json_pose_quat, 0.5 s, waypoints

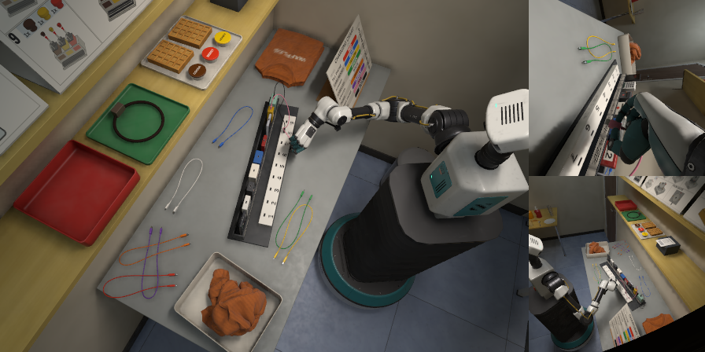R 499 -321 121, 63 -12 -77, 28 96 7, 4, tips 18 32 107, 18 59 109, 6 44 63, -10 43 57, -22 41 52. Base. Camera 687 436 1352, -5 -45 -89, -100 6 2
{"arm": {"position": [0.499, -0.321, 0.121], "rotation": [0.339, 0.144, 0.930, -0.014], "gripper": 0.004, "thumb": [0.018, 0.032, 0.107], "index": [0.018, 0.059, 0.109], "middle": [0.006, 0.044, 0.063], "ring": [-0.010, 0.043, 0.057], "little": [-0.022, 0.041, 0.052]}, "base": [0.000, 0.000, 0.000]}

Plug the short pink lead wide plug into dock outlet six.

{"arm": {"position": [0.554, -0.334, 0.113], "rotation": [0.497, 0.106, 0.859, -0.060], "gripper": 0.000, "thumb": [0.018, 0.042, 0.102], "index": [0.020, 0.049, 0.103], "middle": [0.006, 0.045, 0.062], "ring": [-0.010, 0.043, 0.056], "little": [-0.022, 0.041, 0.051]}}
